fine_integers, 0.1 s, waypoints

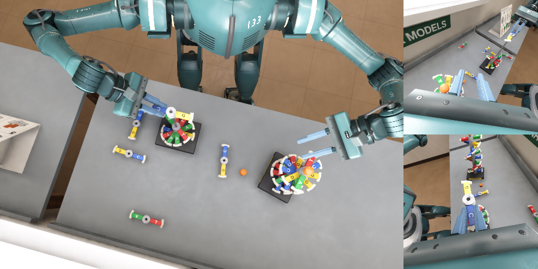R 349 -194 314, 19 72 -67, 97 -25 0, 15. L 464 186 359, 21 -79 -58, -97 -26 0, 30. Base. Camera 584 -87 1110, -20 1 -98, 0 100 1
34878,-19383,31414,-19653,-15193,-8767,1482,46355,18555,35853,18874,-14552,9754,2984,0,0,0

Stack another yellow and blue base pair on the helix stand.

34870,-19375,30562,-19761,-15134,-8841,0,46392,18581,35892,18875,-14551,9755,2984,48,-29,3
